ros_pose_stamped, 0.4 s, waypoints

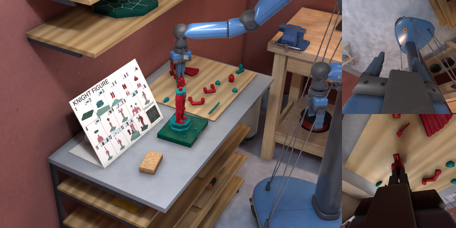R 634 -289 951, 0 0 -100, -94 -34 0, 9. L 133 215 1010, -7 1 -100, 0 -100 -1, 78. Base. Camera 849 1809 2170, -7 -82 -57, -100 8 1
right_pose: {position: {x: 0.6340, y: -0.2893, z: 0.9513}, orientation: {x: 0.819, y: -0.574, z: 0.002, w: 0.001}}
right_gripper: {position: 0.0089}
left_pose: {position: {x: 0.1325, y: 0.2150, z: 1.0098}, orientation: {x: -0.999, y: -0.001, z: 0.037, w: 0.004}}
left_gripper: {position: 0.0778}
base: {forward: 0.0000, left: 0.0000, turn_left: 0.000}

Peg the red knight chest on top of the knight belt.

right_pose: {position: {x: 0.6277, y: -0.2640, z: 0.9929}, orientation: {x: 0.863, y: -0.504, z: 0.004, w: -0.001}}
right_gripper: {position: 0.0002}
left_pose: {position: {x: 0.1324, y: 0.2151, z: 1.0098}, orientation: {x: -0.999, y: -0.001, z: 0.037, w: 0.004}}
base: {forward: 0.0000, left: -0.0002, turn_left: 0.000}
